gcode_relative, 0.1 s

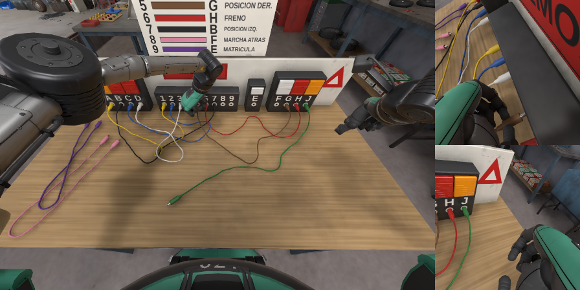R 436 -349 137, 20 16 -97, 64 -77 0, 13, tips 17 27 106, 17 67 108, 6 43 74, -10 40 66, -21 39 60. L 623 81 32, 18 -23 -96, 9 -96 25, 0, tips 19 -35 106, 19 -56 108, 6 -45 63, -10 -43 56, -22 -42 51. Base. Head 0 46. Camera 128 0 451, 61 0 -79, 0 -100 0

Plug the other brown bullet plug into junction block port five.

T2 G91 G1 X2.4 Y0.6 Z-0.8 A0.0 B0.0 C0.0 S0.0
T2 M100 (thumb) -0.8 4.9 3.9
T2 M100 (index) -1.2 -4.0 4.0
T2 M100 (middle) 0.0 -1.0 -1.1
